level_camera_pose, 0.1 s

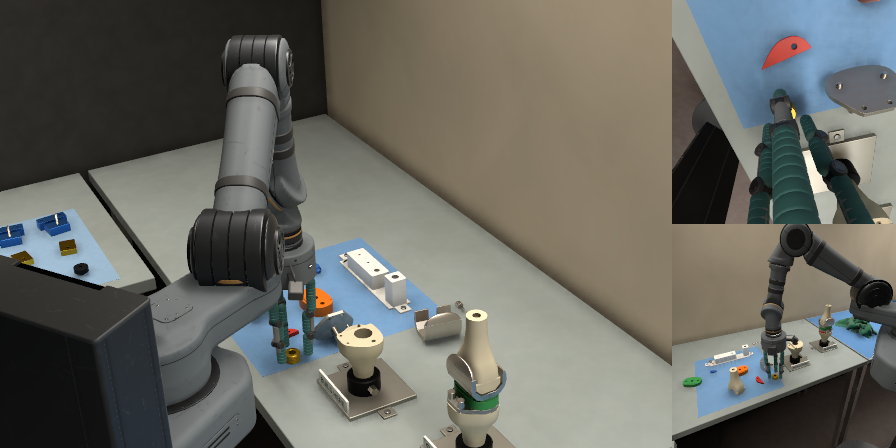R -131 1053 1559, 0 100 -1, 55 1 83, 40. Base. Camera 1081, -3 47 88, 100 5 0
R467763640500600499555501583040 B500500500

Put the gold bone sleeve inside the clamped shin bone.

R467764640500600499555501583040
